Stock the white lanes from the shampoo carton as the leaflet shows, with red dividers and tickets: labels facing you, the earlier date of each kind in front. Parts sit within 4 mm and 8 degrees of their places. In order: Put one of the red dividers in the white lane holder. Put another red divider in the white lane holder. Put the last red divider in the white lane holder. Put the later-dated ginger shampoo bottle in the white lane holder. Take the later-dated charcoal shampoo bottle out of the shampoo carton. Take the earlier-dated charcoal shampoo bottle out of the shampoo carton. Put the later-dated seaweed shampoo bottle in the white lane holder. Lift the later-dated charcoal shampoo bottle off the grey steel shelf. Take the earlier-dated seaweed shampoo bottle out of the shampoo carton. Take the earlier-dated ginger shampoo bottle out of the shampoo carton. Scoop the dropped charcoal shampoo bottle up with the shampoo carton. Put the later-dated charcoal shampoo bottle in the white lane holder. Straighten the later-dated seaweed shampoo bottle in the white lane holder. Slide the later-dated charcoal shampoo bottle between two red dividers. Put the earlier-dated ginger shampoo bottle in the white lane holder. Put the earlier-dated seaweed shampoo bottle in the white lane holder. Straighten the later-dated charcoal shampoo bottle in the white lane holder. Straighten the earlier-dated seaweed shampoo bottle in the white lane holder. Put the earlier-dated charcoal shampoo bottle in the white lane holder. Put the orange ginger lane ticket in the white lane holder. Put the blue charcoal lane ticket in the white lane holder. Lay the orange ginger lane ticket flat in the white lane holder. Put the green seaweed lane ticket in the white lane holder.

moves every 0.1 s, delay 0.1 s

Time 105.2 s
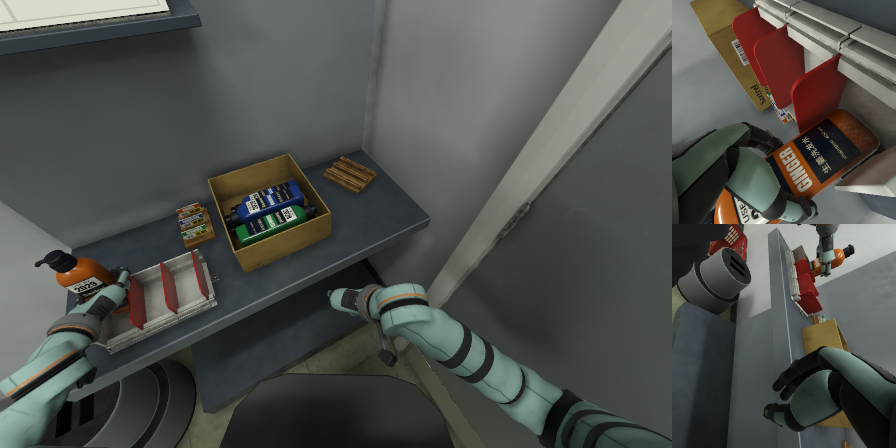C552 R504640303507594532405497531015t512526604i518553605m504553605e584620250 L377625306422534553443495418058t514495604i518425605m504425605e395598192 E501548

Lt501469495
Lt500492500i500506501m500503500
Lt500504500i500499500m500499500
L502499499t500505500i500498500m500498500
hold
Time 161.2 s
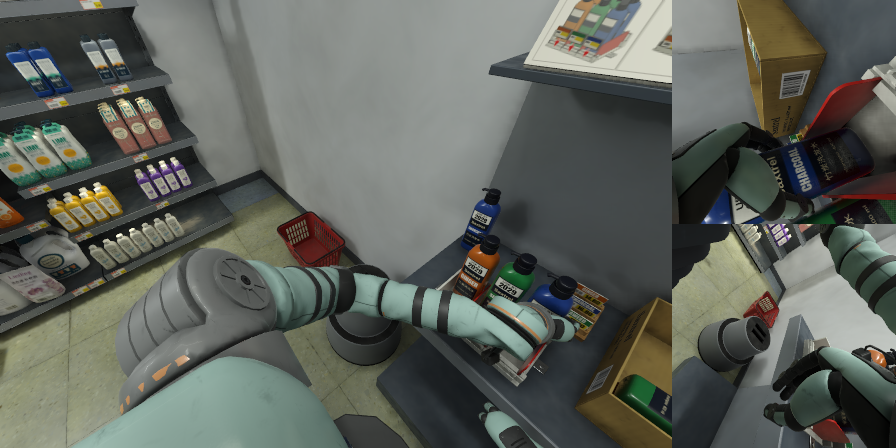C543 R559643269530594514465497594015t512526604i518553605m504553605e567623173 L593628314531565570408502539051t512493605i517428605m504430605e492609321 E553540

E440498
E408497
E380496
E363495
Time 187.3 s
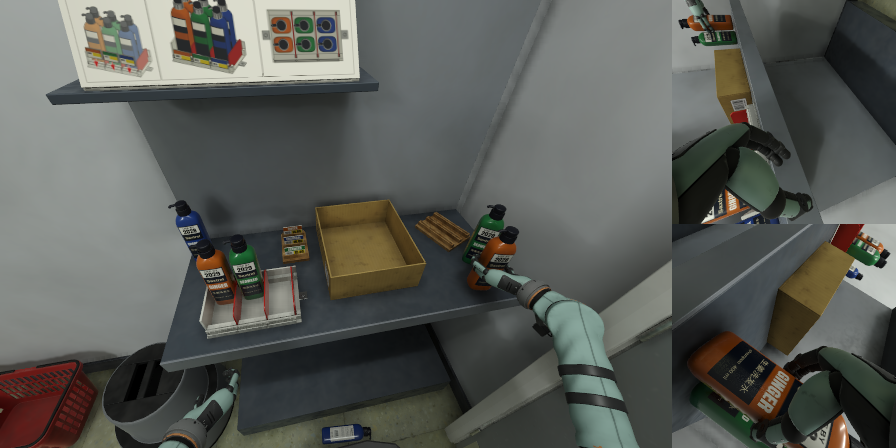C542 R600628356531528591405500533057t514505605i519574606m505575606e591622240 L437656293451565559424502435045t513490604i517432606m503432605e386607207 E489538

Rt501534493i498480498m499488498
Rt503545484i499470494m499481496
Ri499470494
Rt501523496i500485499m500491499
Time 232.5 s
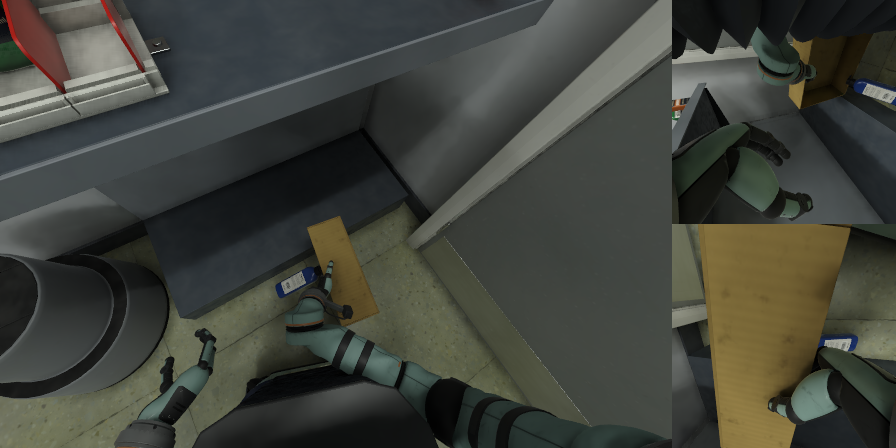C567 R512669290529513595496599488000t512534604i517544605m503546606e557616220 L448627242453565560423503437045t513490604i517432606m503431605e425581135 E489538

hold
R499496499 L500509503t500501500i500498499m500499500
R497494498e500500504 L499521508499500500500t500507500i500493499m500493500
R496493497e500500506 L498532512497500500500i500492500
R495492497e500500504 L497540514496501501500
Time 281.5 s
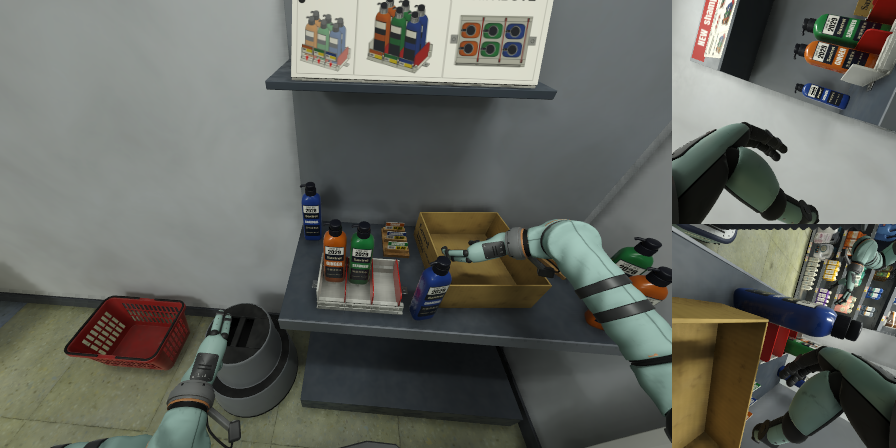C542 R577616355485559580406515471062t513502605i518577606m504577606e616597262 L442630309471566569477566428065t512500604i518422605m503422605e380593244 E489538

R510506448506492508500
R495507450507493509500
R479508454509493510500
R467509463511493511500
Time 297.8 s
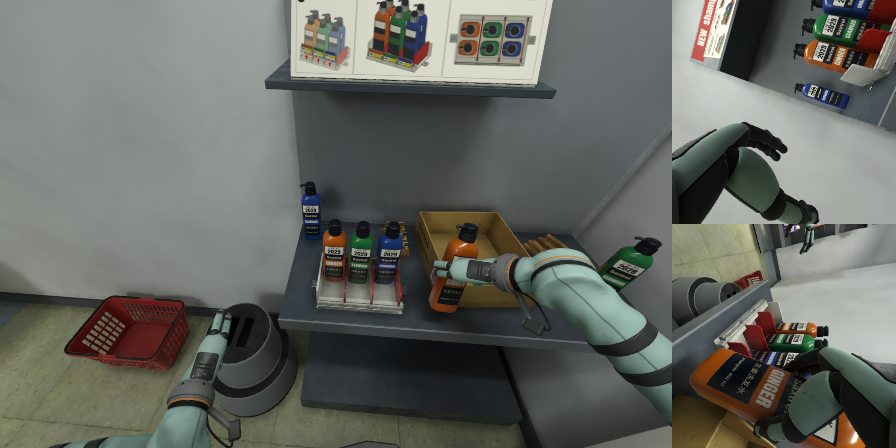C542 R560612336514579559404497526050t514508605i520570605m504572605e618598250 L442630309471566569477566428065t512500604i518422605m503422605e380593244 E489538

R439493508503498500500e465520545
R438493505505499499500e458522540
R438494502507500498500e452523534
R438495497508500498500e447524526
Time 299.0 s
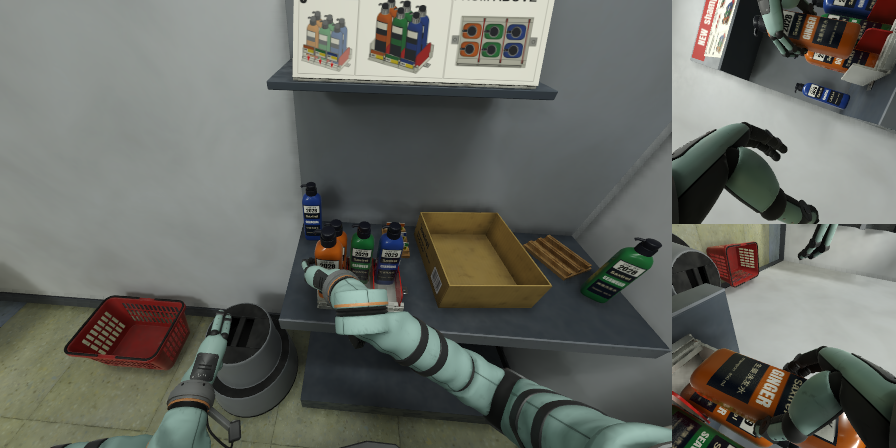C542 R497612338526555579405501531050t514509605i520570605m504572605e569619279 L442630309471566569478566428065t512500604i518422605m503422605e381593244 E489538

hold
hold
hold
R501498498
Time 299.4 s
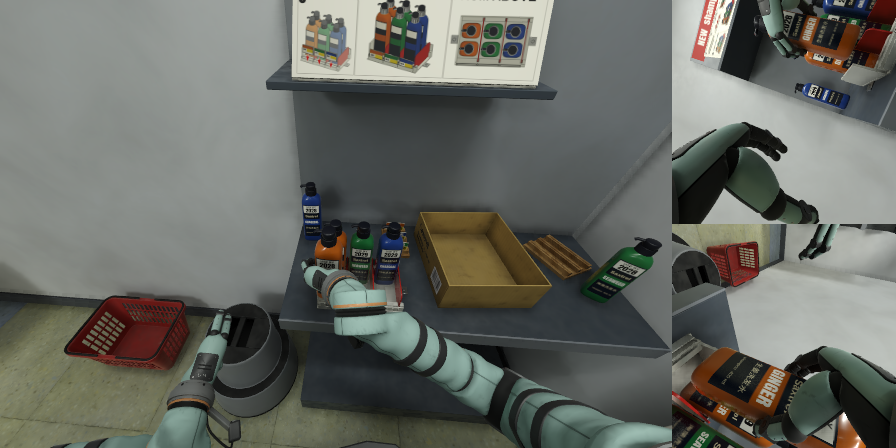C542 R497612338526555579405501530050t514508605i517570605m504571606e569619279 L442630309471566569478566428065t512500604i518422605m503422605e380593244 E489538

R502499499
R502498499
hold
hold
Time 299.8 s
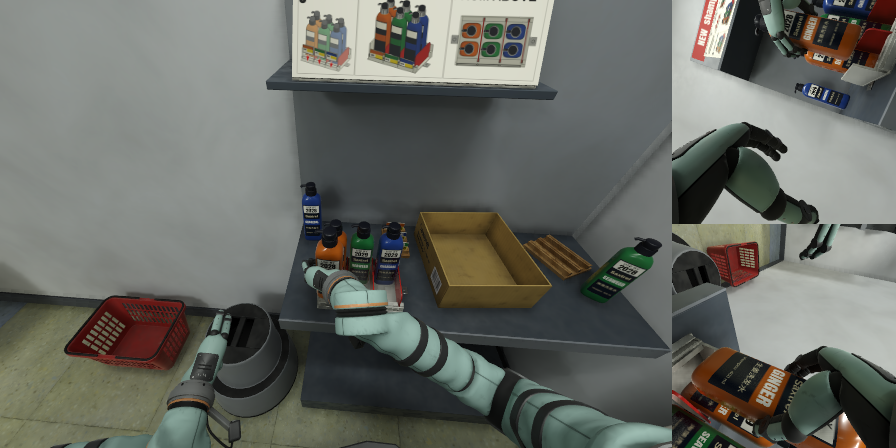C542 R497612338525556579405501530050t514508605i517570605m504571606e570619278 L442630309471566569478566428065t512500604i518422605m503422605e380593244 E489538

Rt501542486
R501500504499499500500
R503502513498497500500
R504507520498496501500
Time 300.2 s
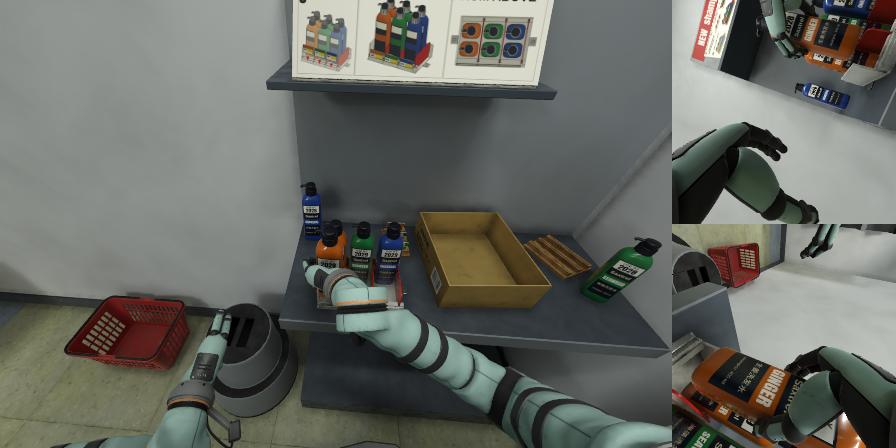C542 R497613340525556579404501529050t514508605i517570605m504571606e570619279 L442630309471566569478566428065t512500604i518422605m503422605e380593244 E489538

R505514522499497501500
R505519518499498500500
R503521511
R501519505
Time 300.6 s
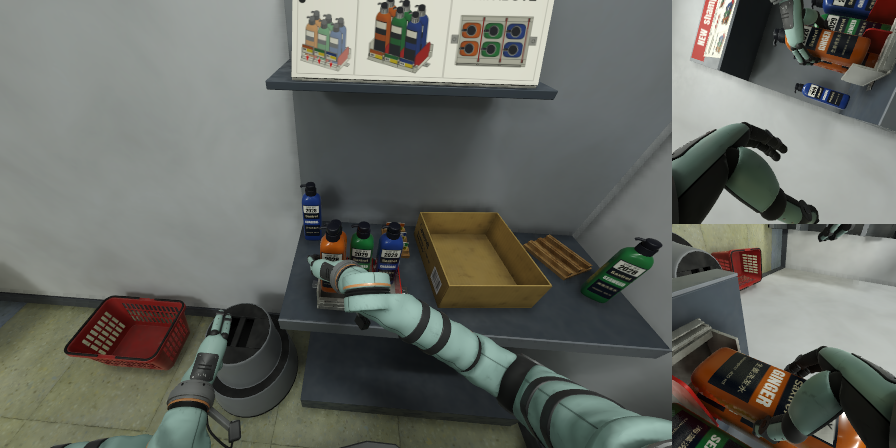C542 R498620348521558578403501525050t514508605i517570605m504571606e575615282 L442630309471566569478566428065t512500604i518422605m503422605e380593244 E489538

R501515501
R501512499t500542486
R501510499
R500506499
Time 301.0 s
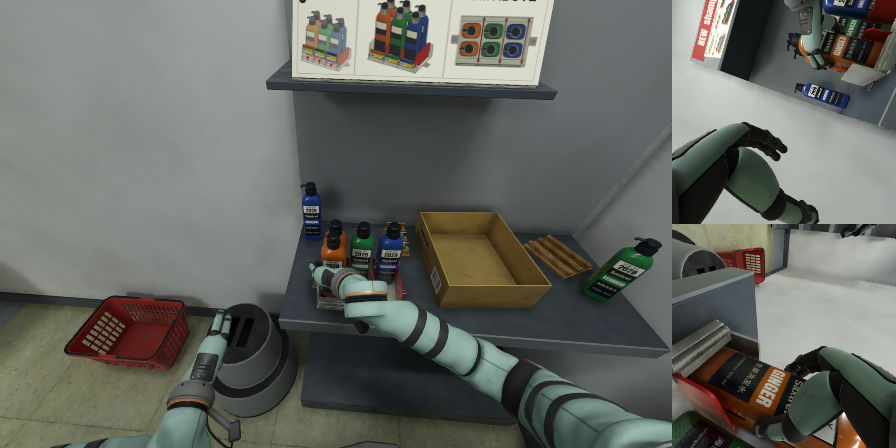C542 R499628350521558579403501525050t514508605i517570605m504571606e577616281 L442630309471566569478566428065t512500604i518422605m503422605e380593244 E489538

hold
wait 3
R501498499t501533492i500476496m500487498
Rt500512499i500492499m500496499
Rt500499500i500501500m500501500
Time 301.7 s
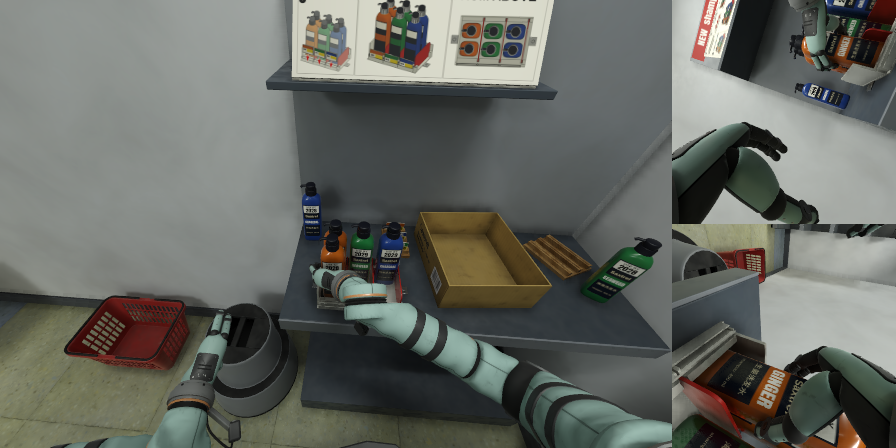C542 R499629350521558579403501525050t512508605i518570605m504572606e577616280 L442630309471566569478566428065t512500604i518422605m503422605e380593244 E489538

R500498498i499501500m500501500
hold
Rt500515499i500493500m499497499
Rt501530495i500483498m499492498
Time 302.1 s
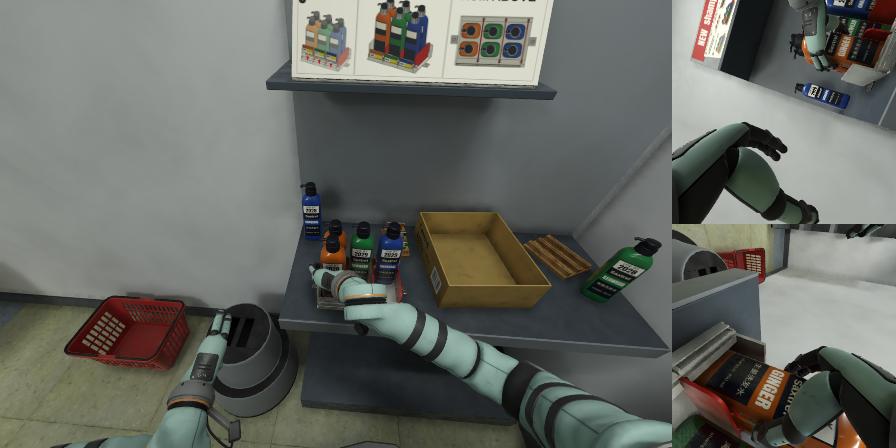C542 R499629350521558579403501525056t513504604i517573605m504574606e577616281 L442630309471566569478566428065t512500604i518422605m503422605e380593244 E489538

Rt501528496i500484499
Rt500507500i499495500m501497500
R500499500t500496500i499501500m501501501
Rt500495500i500502500m501502501
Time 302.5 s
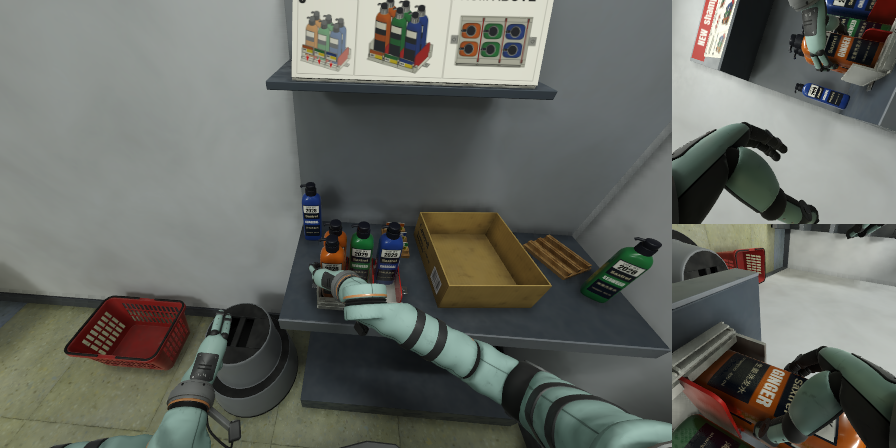C542 R499629350521558579403501525053t513507605i518572605m504573605e577616280 L442630309471566569478566428065t512500604i518422605m503422605e380593244 E489538

R500498499i500502500m500502500
Ri500502500
R500498498
R499498494
R498497489t500498500i500502500m500502500
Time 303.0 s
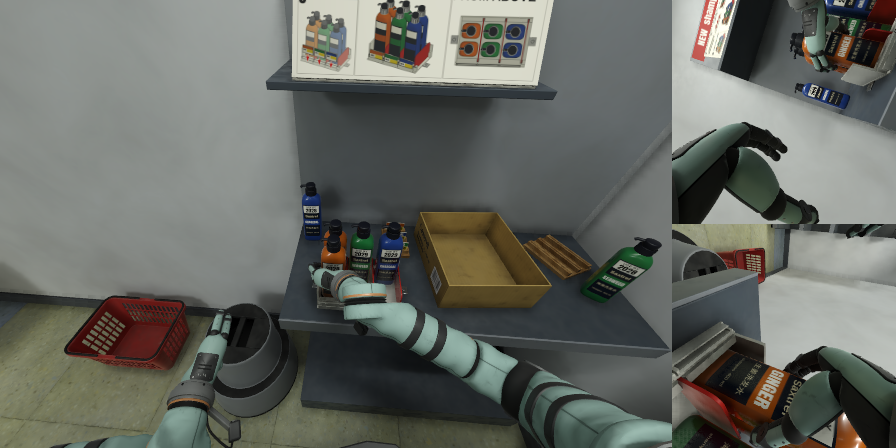C542 R499629350521558579403501525060t513502604i517575605m504575606e577616281 L442630309471566569478566428065t512500604i518422605m503422605e380593244 E489538

R496494480
R495492472500501501500
R500491470501505504500t500501500i500501500
R509493472502510508500t500498500i500504500m500503500
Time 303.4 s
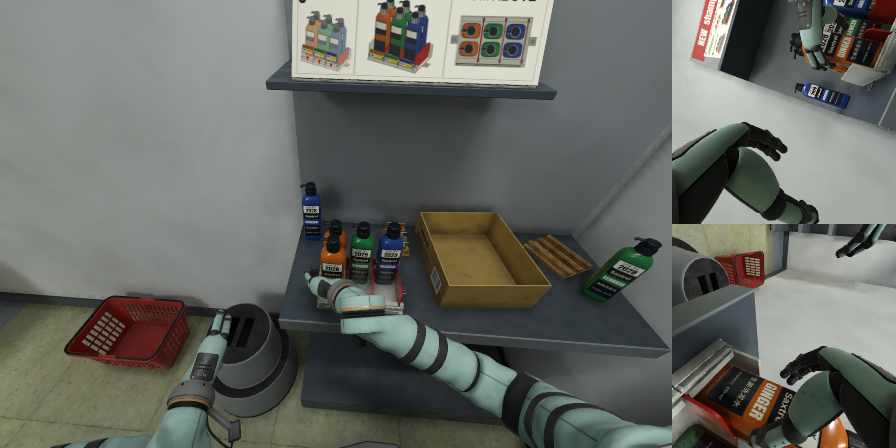C542 R497628342521558578403500526063t513501604i517576605m504577606e575619276 L442630309471566569478566428065t512500604i518422605m503422605e380593244 E489538

R527496479503515514500t500496500i500505500m500505500e513511461
R544499487505518518500e527506455
R554500492506518520500e531502452
R558500496506518521500e530498450
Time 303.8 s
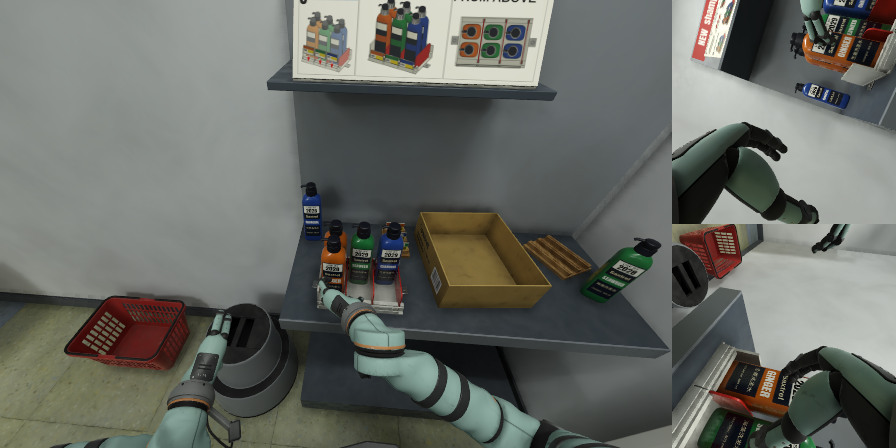C542 R508626333525560576412481544071t513497604i517581605m504581606e581624259 L442630310471566569478566428065t512500604i518422605m503422605e381593244 E489538

R559500499505518521500e525494452
R559499501505517521500e520492454
R559498503506516521500e514492457
R559497504506516521500e507493459
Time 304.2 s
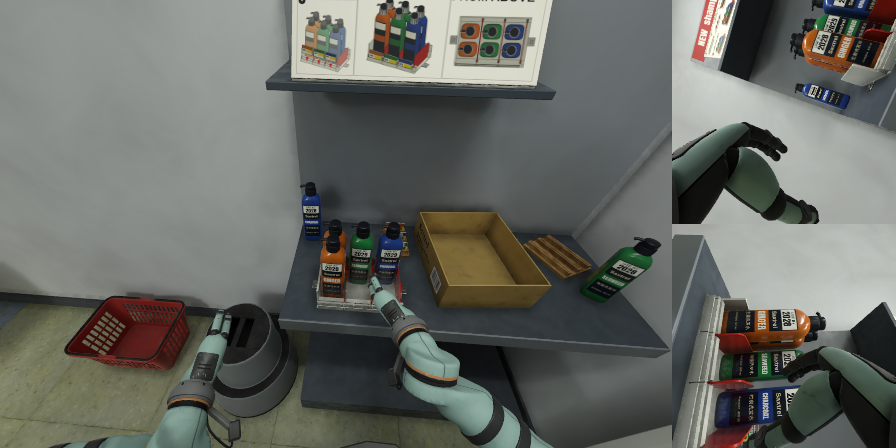C542 R533626332525563574438452562072t513497604i517581605m504582606e592622238 L442630310471566569478566428065t512500604i518422605m503422605e380593244 E489538

R559497504505516521500e500494464
R560496504505515522500
R560495505505515522500
R560495505504516522500
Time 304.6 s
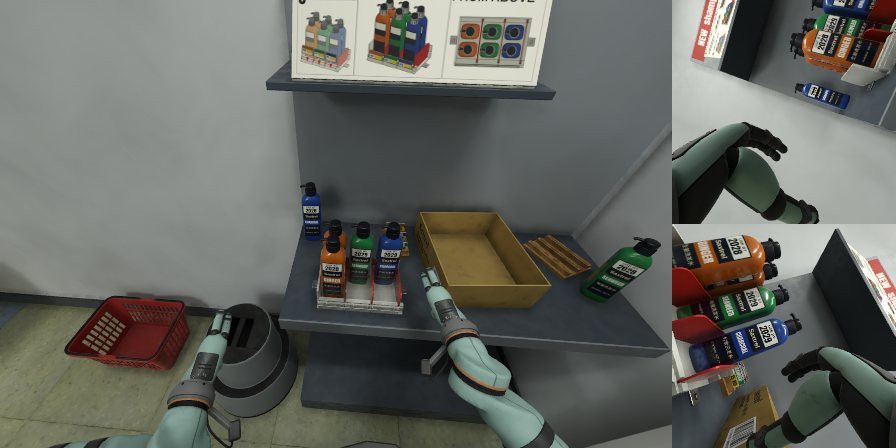C542 R559626334520565573473432568072t513497604i517581605m504582606e594619223 L442630310471566569478566428065t512500604i518422605m503422605e380593245 E489538

R559494505504516522500
R559494504504515521500e496501495
R559494504504516521500e499501499
R560494504504516522500e499502503
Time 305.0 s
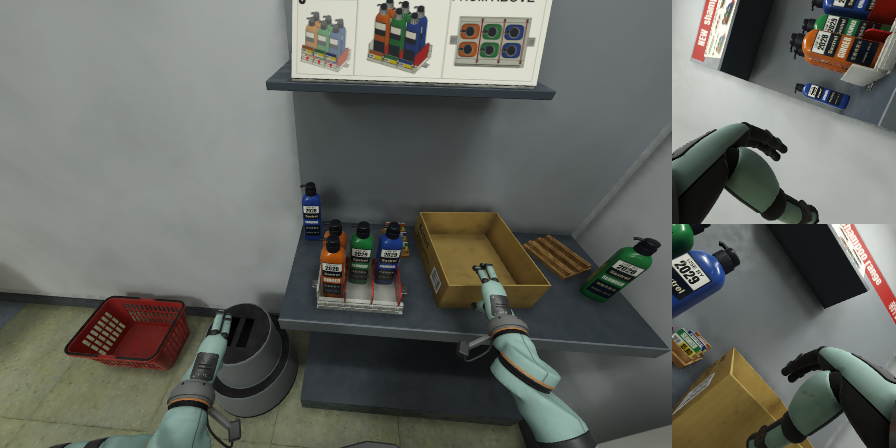C542 R584624336515567573512426566072t513497604i517581605m504582606e591618217 L442630310471566569478566428065t512500604i518422605m503422605e380593245 E489538

R560493503505517522500e499502506
R559494502505517521500
R559494501505517521500
R559494500505518521500
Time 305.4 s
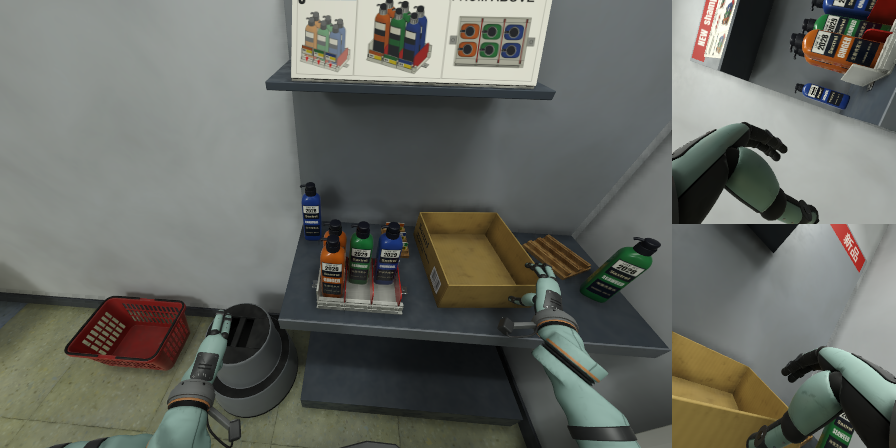C542 R610622338510567574550433554072t513497604i517581605m504582606e592618219 L442630310471566569478566428065t512500604i518422605m503422605e380593245 E489538

R558495500505519521500
R558496500505519521500e506502522
R559497499506519521500e508501524
R559497498507520521500e505501528
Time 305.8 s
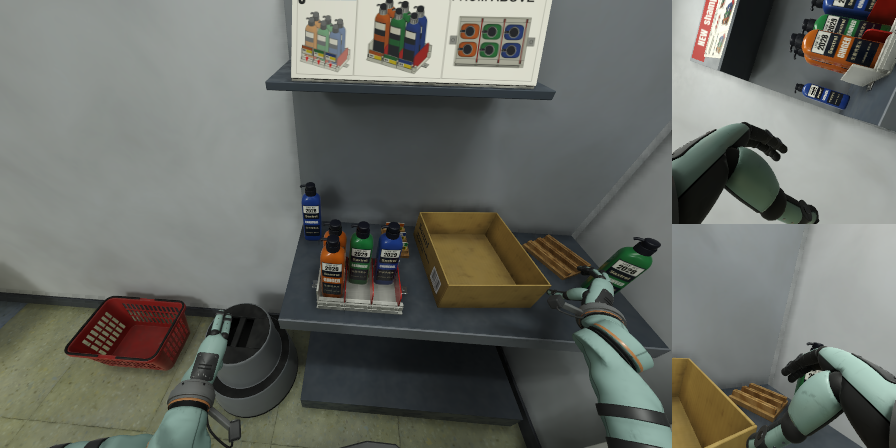C542 R636620338509564576581451532072t513497604i517581605m504582606e595619227 L442630310471566569478566428065t512500604i518422605m503422605e380593244 E489538

R558498499508521521500e504501533
R557501499508521521500
R551503501508520519500
R542504503508518516500
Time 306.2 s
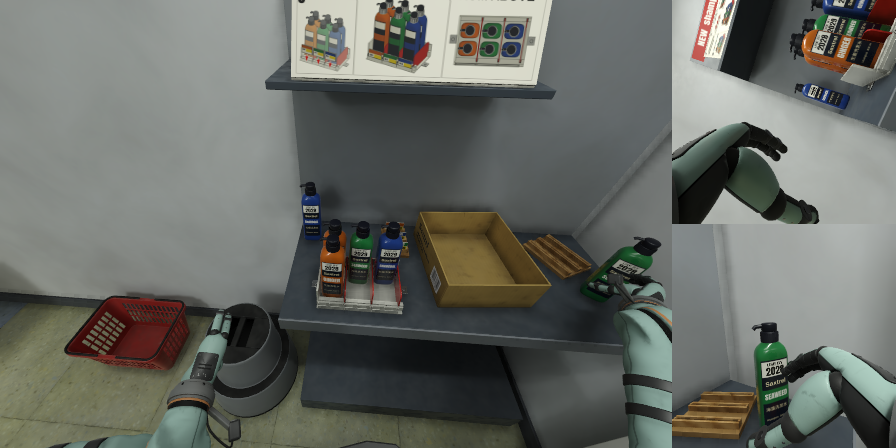C542 R662620337512559580598479501072t513497604i517581605m504582606e598618240 L442630310471566569477566428065t512500604i518422605m503422605e380593244 E489538

R529504505507514512500
R516504507505510508500
R507502505503506504500
hold
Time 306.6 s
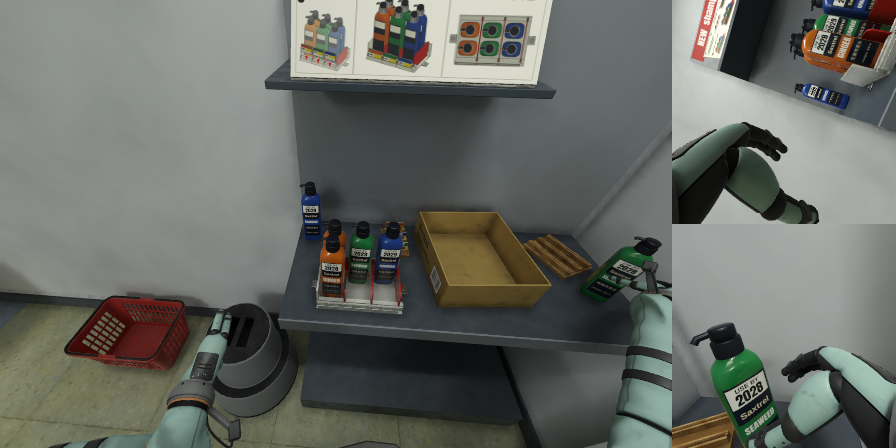C542 R675623339518554582598499479072t513497604i517581605m504582606e597617253 L442630309471566569477566428065t512500604i518422605m503422605e380593244 E489538

hold
hold
hold
R499498499
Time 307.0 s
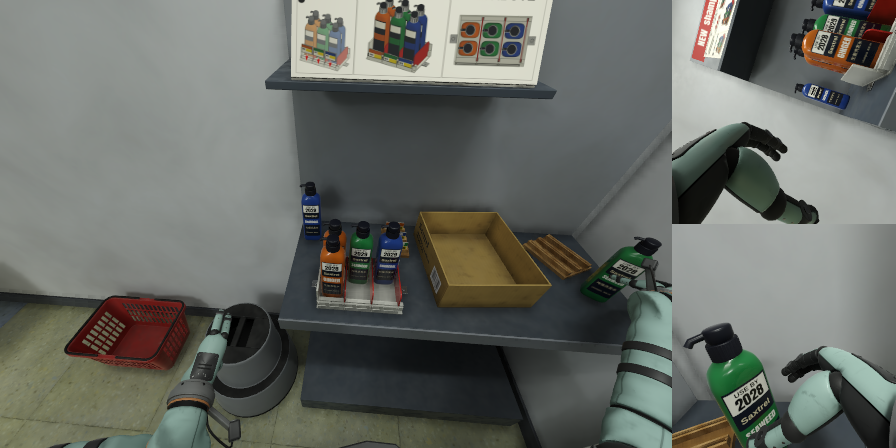C542 R676623340520553582597500477072t513497604i517581605m504582606e597617255 L442630310471566569477566428065t512500604i518422605m503422605e380593244 E489538

hold
R499497499
hold
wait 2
R501503506500502500500
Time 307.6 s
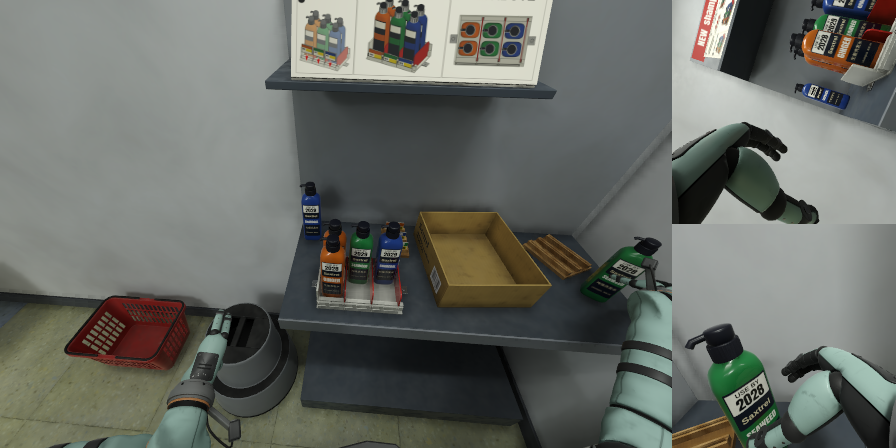C542 R676623340520553582597500477072t513497604i517581605m504582606e597617255 L442630309471566569477566428065t512500604i518422605m503422605e380593244 E489538

R503509514
R504512518
R505512518500501500500t500503500i500497500m500498500
R504509515t500505500i500495500m500496500
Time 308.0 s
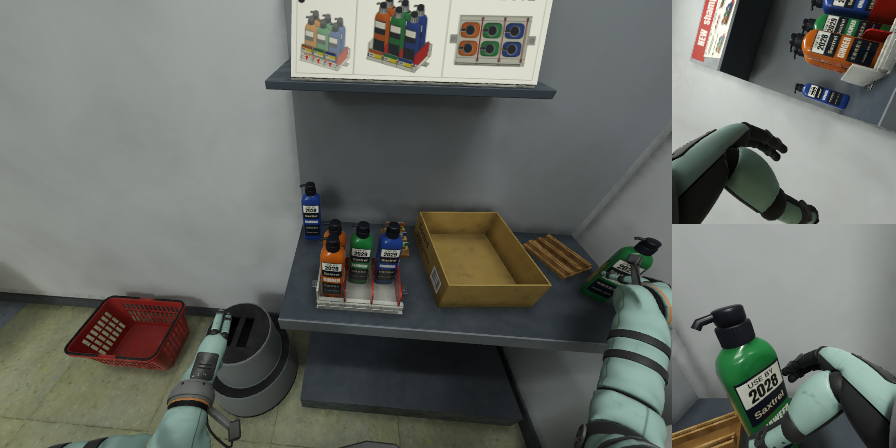C542 R678628346521553582597500475072t513497604i517581605m504582606e597616260 L442630309471566569477566428065t512500604i518422605m503422605e380593244 E489538

R502505510t500505500i500495500
R501501504t500505500i500495500m500496500
Rt500505500i500495500m500495500
Rt500502500i500495500
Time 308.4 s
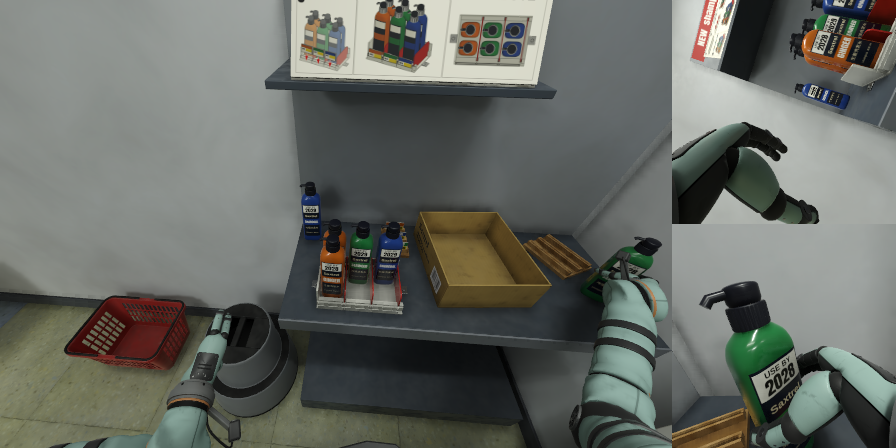C542 R679631350522553582597500475061t513502604i517575605m504577606e597614266 L442630309471566569477566428065t512500604i518422605m503422605e380593244 E489538

Rt500499500i500499500m500495500
Rt500499500m500495500
R499498499t500508500i500495500m500498499
Rt501527498i500484499m500494499
Rt503542491i500474496m500488498
Rt503545488i500471494m500485497
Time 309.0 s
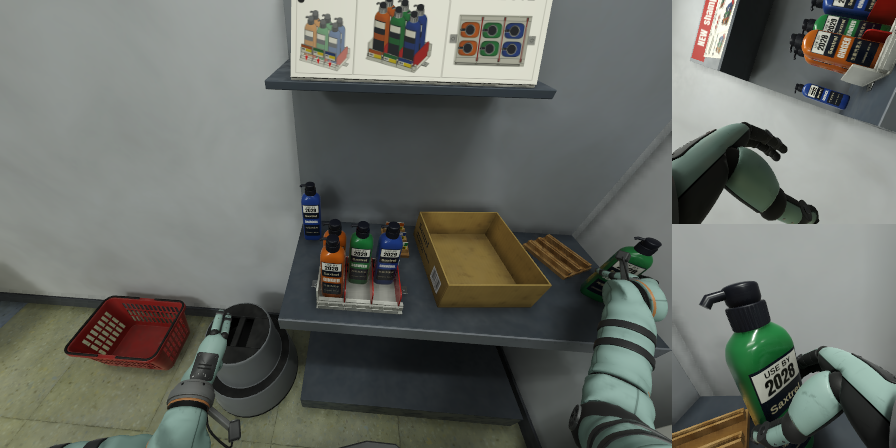C542 R679631350522553582597500475055t513505605i518572605m504573605e597614266 L442630309471566569477566428065t512500604i518422605m503422605e380593244 E489538

Rt503544487i499469493m500483497
R500497499
R500491499e503498498
R499483498e504498497
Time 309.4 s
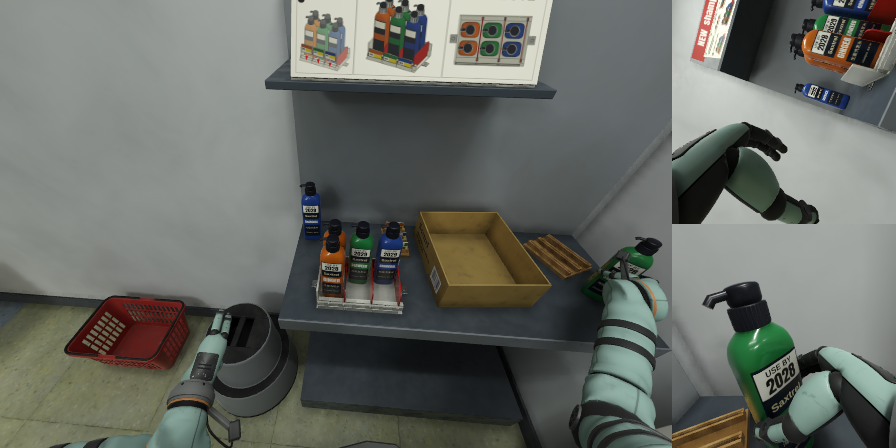C542 R679630350522553582597500474052t512507605i517572605m504573605e597614266 L442630309471566569477566428065t512500604i518422605m503422605e380593244 E489538

R495475496
R491471493
R491473492
R493479493
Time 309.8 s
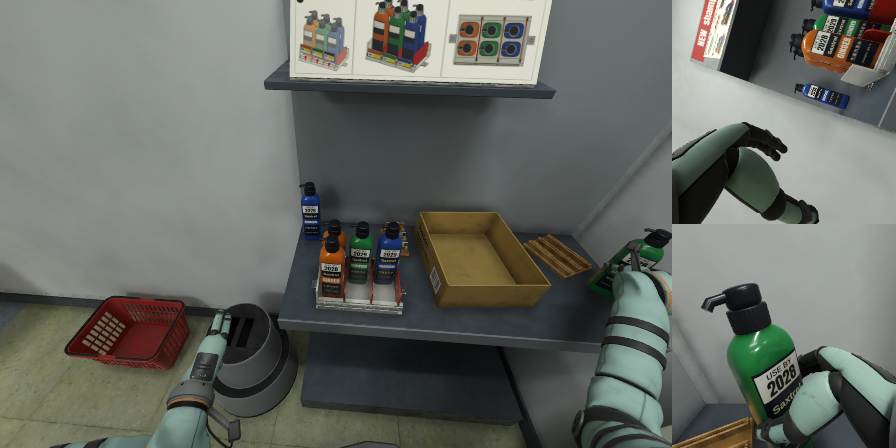C542 R676621349522553582597500474052t511507605i517572605m503573605e597614264 L442630309471566569477566428065t512500604i518422605m503422605e379593244 E489538

R496487496t507543486
hold
hold
hold
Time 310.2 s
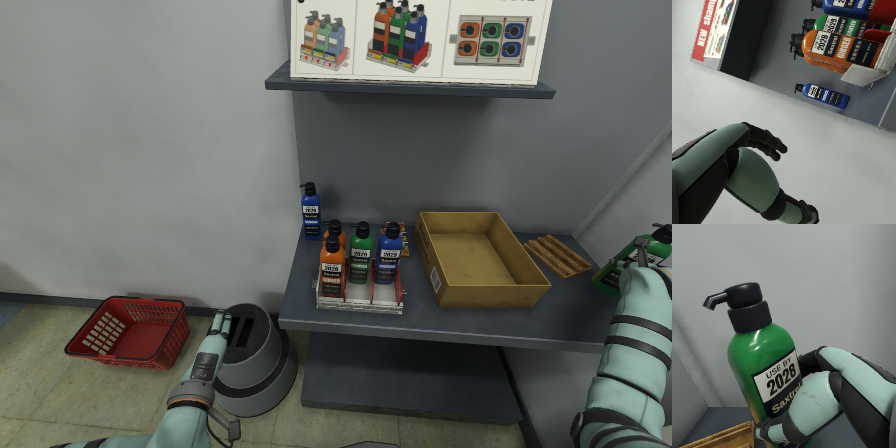C542 R675618348522553582597500474052t512507605i517572605m503573605e596615263 L442630309471566569477566428065t512500604i518422605m503422605e380593244 E489538

hold
hold
B501504500
R499497498 B504516499
B507531498
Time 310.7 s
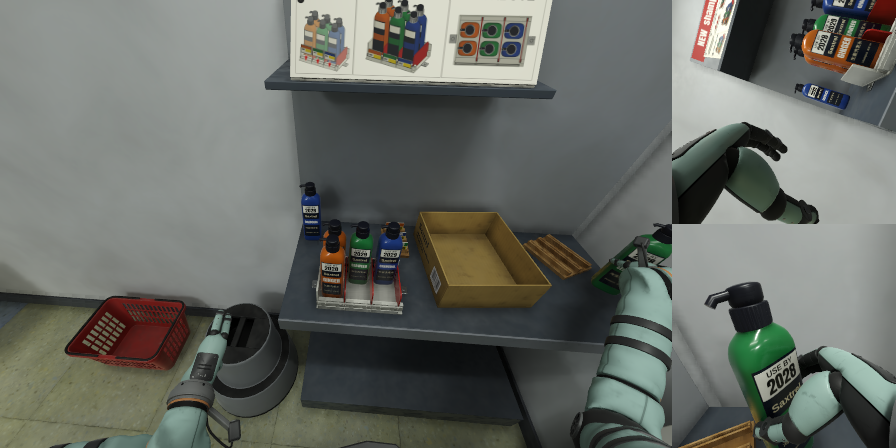C542 R675618348522553582597500474052t513507605i517572605m503573605e596615263 L441630309471566569477566428065t512500604i518422605m503422605e379593244 E489538

B510541498
B510542498
R496495499500500499500 B508535498
B505521499
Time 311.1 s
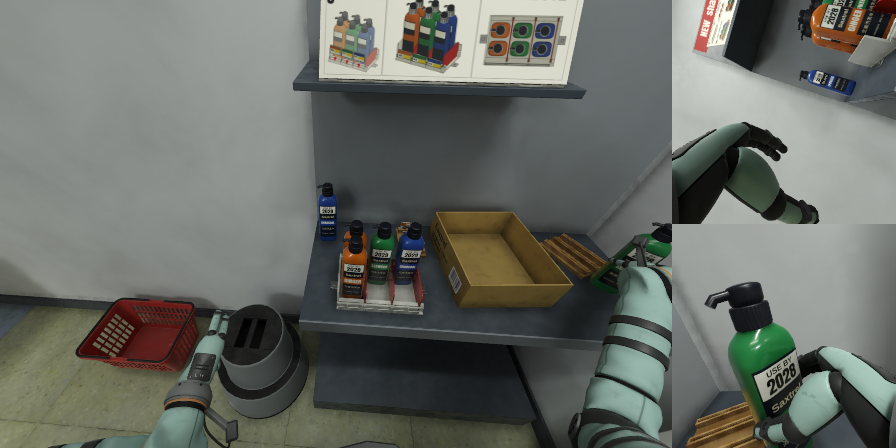C542 R675617348522553582597499475052t513507605i516572605m503572605e596615263 L441630309471566569478566428065t512500604i518422605m503422605e380593244 E489538

hold
hold
hold
hold
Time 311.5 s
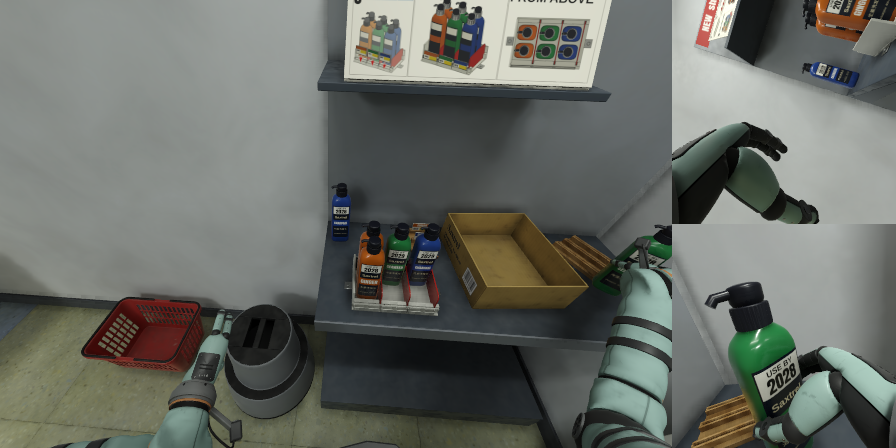C542 R677618347522553582597500474052t513507605i516572605m503572605e597615263 L443630309471566569477566428065t512500604i518422605m503422605e381594244 E489538

hold
hold
hold
hold
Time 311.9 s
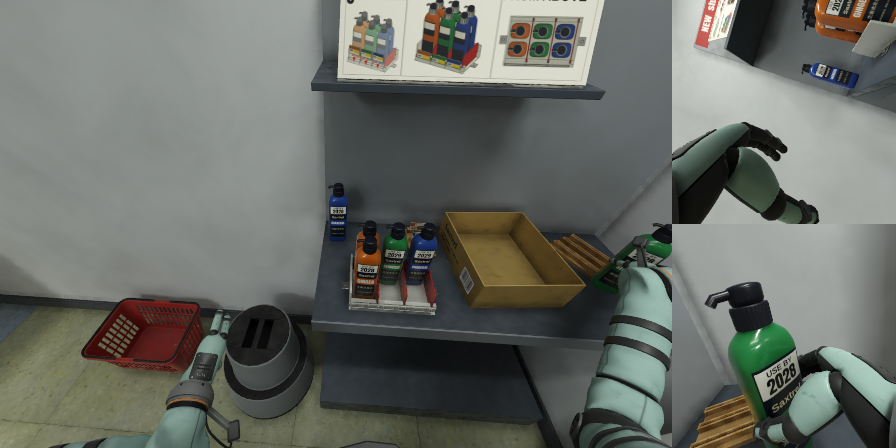C542 R675617348522553582597499475052t513507605i516572605m503572605e597615263 L442630309471566569478566428065t512500604i518422605m503422605e380593244 E489538

hold
hold
R494488496500496499500t504543487
R488479493499491498500
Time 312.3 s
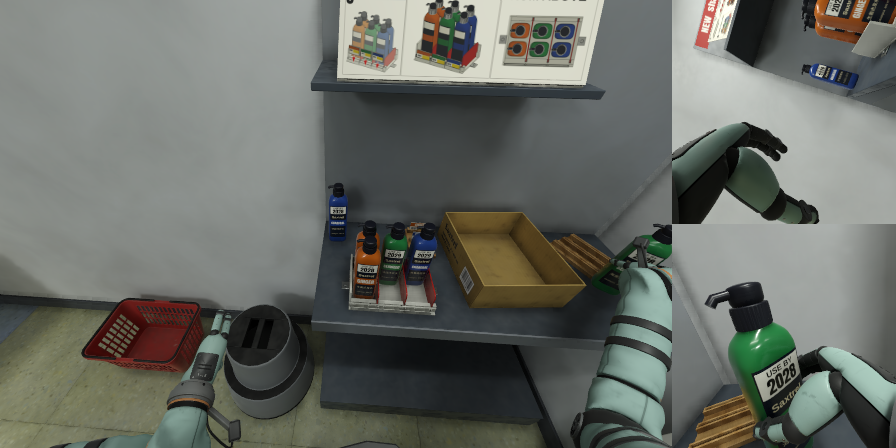C542 R675618348522553582597500475052t513507605i516572605m503572605e596615263 L442630309471566569477566428065t512500604i518422605m503422605e379593244 E489538

R482471491497485497500
R475465491496480496500
R465464494495476496500e523489470
R457467498494475496500e523487474
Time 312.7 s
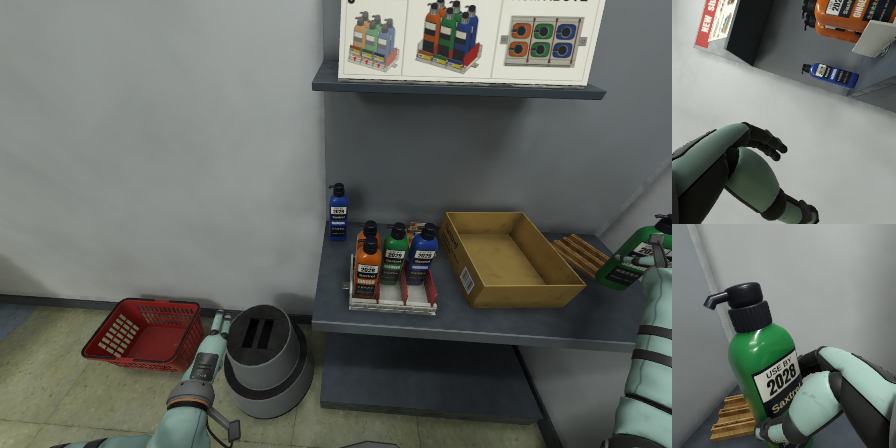C542 R668608345507556583600495495052t512507605i516572605m503572605e601614254 L442630309471566569477566428065t512500604i518422605m503422605e380593244 E489538

R450473501493477498500e516489484
R446479504493480499500e510492493
R444485506494484500500e506494499
R444490506494487502500
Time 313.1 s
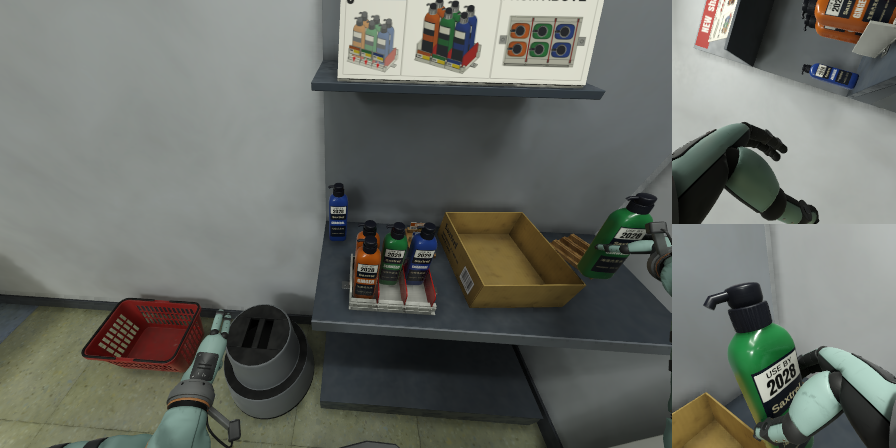C542 R646597346482564575595492529052t512507605i516572605m503572605e608610247 L442630310471566569477566428065t512500604i518422605m503422605e379593244 E489538

R444493506494489503500
R444496505495492503500
R443499505496493503500
R442500504497494503500
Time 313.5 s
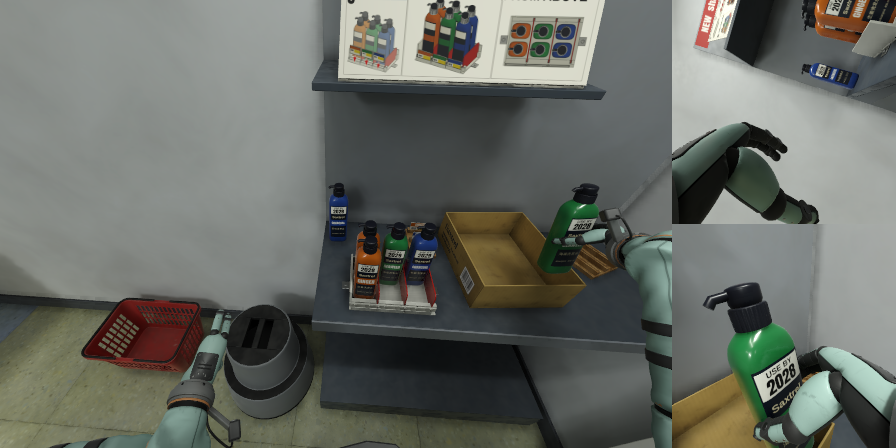C542 R621595349469569565590498544052t512507605i516572605m503572605e608610250 L442630309471566569477566428065t512500604i518422605m503422605e380593244 E489538

R442501502497496504500
R443503501497497504500
R443504499498498504500
R442505497499499504500
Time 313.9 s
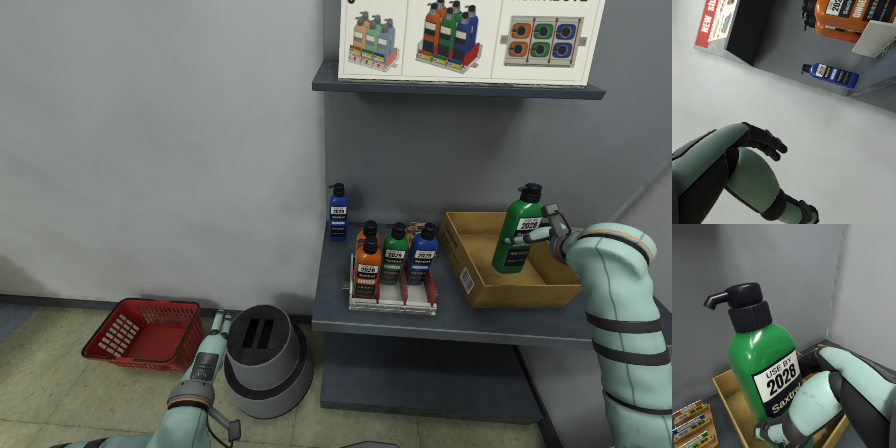C542 R596598351462571560587505549052t512507605i517572605m503572605e602613256 L442630309471566569477566428065t512500604i518422605m503422605e380593244 E489538

R443506495500500504500
R445507493500501504500
R448507490501501503500
R450507487503502503500e470513497
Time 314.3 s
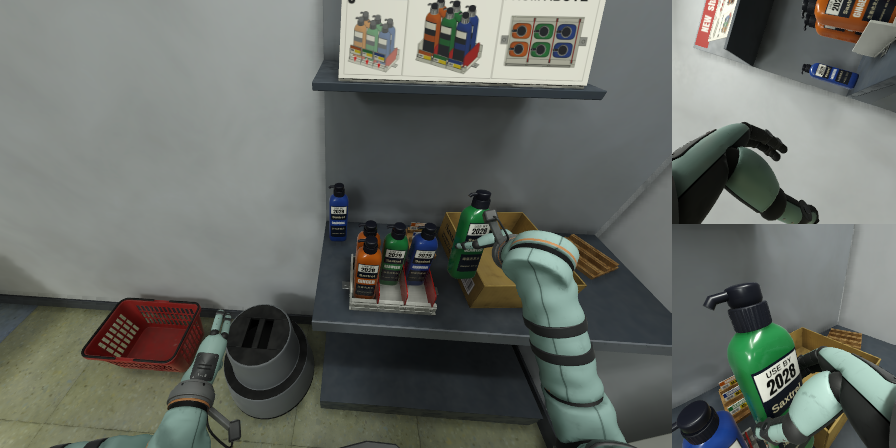C542 R571602349459569560587510549052t512507605i517572605m503572605e589620260 L442630309471566569478566428065t512500604i518422605m503422605e380593244 E489538

R451509483504503502500e472512491
R451510480505504501500e473511486
R454511476507506500500e478509481
R460511474509506499500
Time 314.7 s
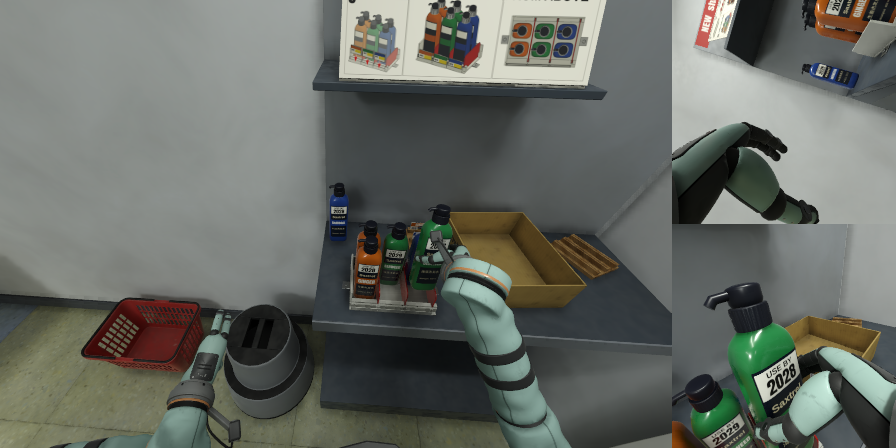C542 R549606343460564566589509544052t512507605i517572605m503572605e576626256 L442630309471566569478566428065t512500604i518422605m503422605e380593244 E489538

R473509482509506498500e489506481
R486507493508505497500e491504487
R495504498e495502493
R499500499501500500500
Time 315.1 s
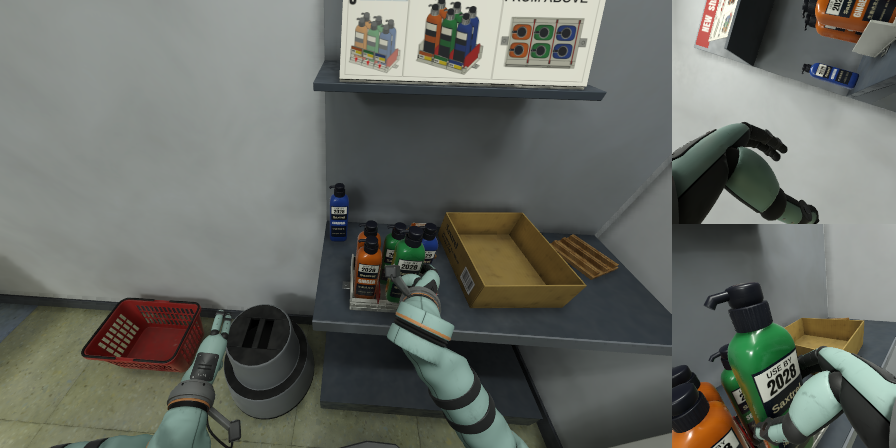C542 R537611336469556577593501536052t512507605i516572605m503572605e570628249 L442630309471566569478566428065t512500604i518422605m503422605e380593244 E489538

R501498499
hold
R501498500
R502500507500499500500
